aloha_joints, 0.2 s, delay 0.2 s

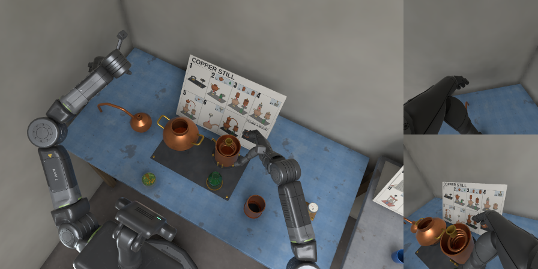R joints 122 48 -83 89 112 -58 48, 607 -111 245, -19 67 -72, 98 19 -8, 96, tips 15 -19 119, 20 110 123, 4 112 122, -13 113 118, -28 110 99. L joints 150 42 -116 67 -105 107 -59, 628 452 305, 38 5 -92, 23 -97 4, 96, tips 16 20 118, 21 -114 120, 4 -114 121, -13 -115 117, -28 -112 97. Torso joints 106. Base. Camera 146 -206 1294, 38 21 -90, 49 -87 0
[2.624, 0.726, -2.024, 1.169, -1.837, 1.868, -1.030, 1.00, 0.016, 0.020, 0.118, 0.021, -0.114, 0.120, 0.004, -0.114, 0.121, -0.013, -0.115, 0.117, -0.028, -0.112, 0.097, 2.135, 0.844, -1.447, 1.560, 1.957, -1.011, 0.834, 1.00, 0.015, -0.019, 0.119, 0.020, 0.110, 0.123, 0.004, 0.112, 0.122, -0.013, 0.113, 0.118, -0.028, 0.110, 0.099, 0.106, 0.000, 0.000, 0.000]

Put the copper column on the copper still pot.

[2.621, 0.725, -2.025, 1.167, -1.837, 1.865, -1.030, 1.00, 0.015, 0.020, 0.118, 0.021, -0.113, 0.120, 0.004, -0.115, 0.121, -0.013, -0.116, 0.117, -0.028, -0.112, 0.097, 2.172, 1.183, -1.511, 1.964, 1.666, -0.950, 1.215, 1.00, 0.016, -0.019, 0.119, 0.021, 0.114, 0.120, 0.004, 0.112, 0.123, -0.013, 0.112, 0.118, -0.028, 0.110, 0.098, 0.106, 0.000, 0.000, 0.000]
